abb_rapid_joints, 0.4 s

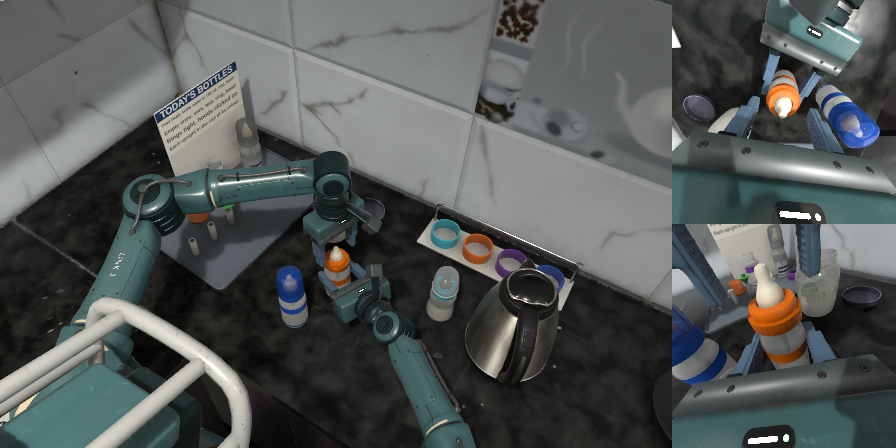R joints 68 5 -86 66 125 -15 122, 545 214 69, 25 93 -26, 97 -25 0, 54. L joints 102 37 -94 79 99 -94 126, 543 211 148, 1 -1 -100, -99 10 -1, 66. Torso joints 355. Base. Camera 88 -248 998, 45 45 -77, 69 -72 -2
T_ROB_R: MoveAbsJ [68.3,4.6,-86.3,66.4,124.6,-15.2,122.2], vmax, fine, tool0;
T_ROB_R: g_MoveTo 53.6;
T_ROB_L: MoveAbsJ [101.5,36.6,-94.5,78.6,98.7,-93.7,125.9], vmax, fine, tool0;
T_ROB_L: g_MoveTo 66.2;
Set_torso [355.4];
Set_base [0.0,0.0,0.0];

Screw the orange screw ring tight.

T_ROB_R: g_MoveTo 46.2;
T_ROB_L: MoveAbsJ [99.4,36.8,-94.9,79.0,97.3,-91.6,125.9], vmax, fine, tool0;
Set_base [-0.1,0.0,0.0];
